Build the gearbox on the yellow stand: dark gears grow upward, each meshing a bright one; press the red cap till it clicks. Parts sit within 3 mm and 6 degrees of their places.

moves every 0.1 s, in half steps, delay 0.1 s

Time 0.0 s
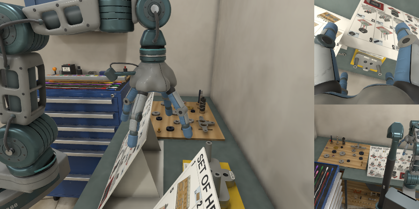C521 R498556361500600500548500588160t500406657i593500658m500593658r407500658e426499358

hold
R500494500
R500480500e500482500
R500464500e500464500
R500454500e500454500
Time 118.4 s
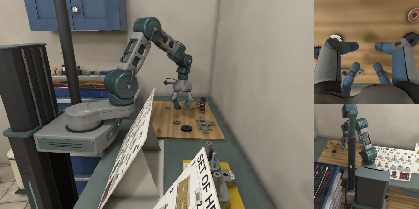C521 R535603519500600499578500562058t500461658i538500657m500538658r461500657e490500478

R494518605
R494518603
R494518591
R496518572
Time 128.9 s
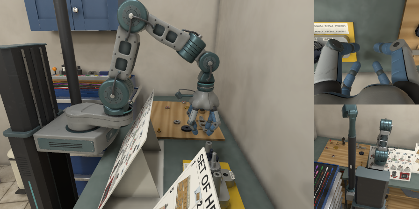C521 R543592424500600500578500562051t500465657i535500657m500535658r465500657e481489426

R475524603
R472526603
R471526602
R471526602
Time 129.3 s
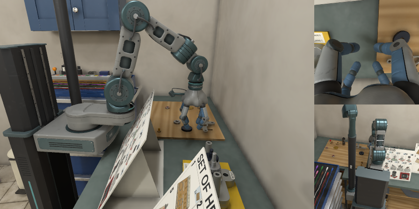C521 R538597446500600500578500562051t500465657i535500657m500535658r465500657e481489436

R471526602
R471524602
R473524599
R475526599
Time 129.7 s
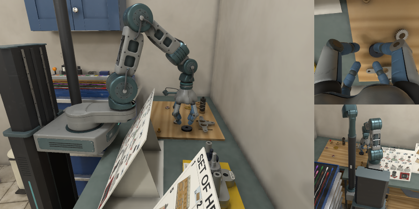C521 R532603468500600500578500562051t500465657i535500657m500535658r465500657e483490448

R477524592
R481522579
R487520558
R494518534
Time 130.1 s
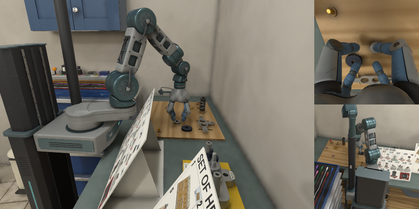C521 R528608487500600500578500562051t500465657i535500657m500535658r465500657e485492459

R499514516
R499506506
hold
hold
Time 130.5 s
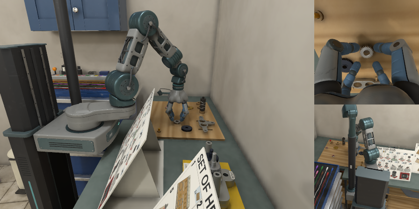C521 R527610490500600500578500562051t500465657i535500657m500535658r465500657e486493462

hold
R502514498t500501500i498500500m500497499r501500500
R502528498t500505499i491500498m500490497r508500498
R500530498t500501500i498500500m500497499r502500500
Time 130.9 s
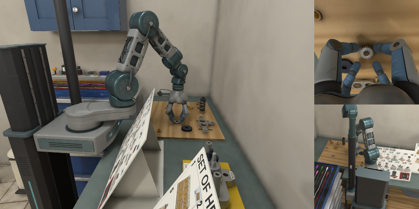C521 R527613490500600500578500562047t500466657i533500657m500532657r466500657e488494462

R500524498t500506498i490500497m500490497r510500497
R498514498t500501500i499500500m500500501r501500500
Rt500506498i491500497m500492497r508500497
R500500500t500498501i505500502m500506502r495500502
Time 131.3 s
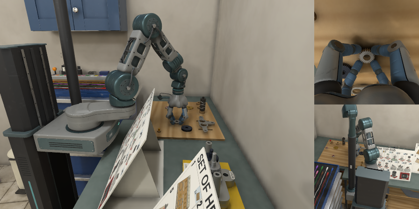C521 R527617490500600500578500562038t500470656i527500655m500527656r472500655e489495464

hold
Rt500501502i505500503m500506503
Ri502500501m500503501
R500502500
R500504500t500505500
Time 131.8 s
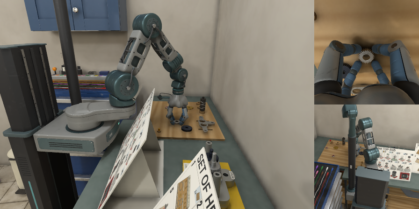C521 R527616490500600500578500562041t500472658i531500657m500532657r468500657e489495464

Rt500505500
Rt500505500
Rt500505500
Rt500505500
Rt500506500
